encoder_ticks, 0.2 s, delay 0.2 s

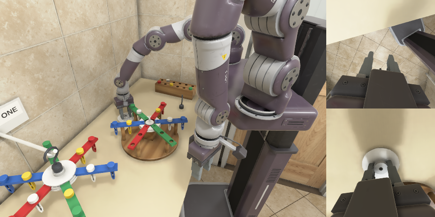R joints 3 80 14 52 -1 34 59, 551 -218 817, -1 -1 -100, -88 -47 1, 35. L joints 30 21 32 138 0 -11 -75, 221 282 986, -1 -1 -100, -71 -70 1, 38. Torso joints 845. Base. Camera 337 657 1465, 0 -83 -56, -100 -1 1
2085,2962,2209,2637,2039,2434,2720,35,2392,2291,2415,3617,2044,1922,1192,38,845,0,0,2048

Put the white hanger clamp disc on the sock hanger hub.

2087,2942,2208,2647,2046,2445,2713,0,2393,2291,2415,3618,2043,1921,1191,38,845,0,0,2048
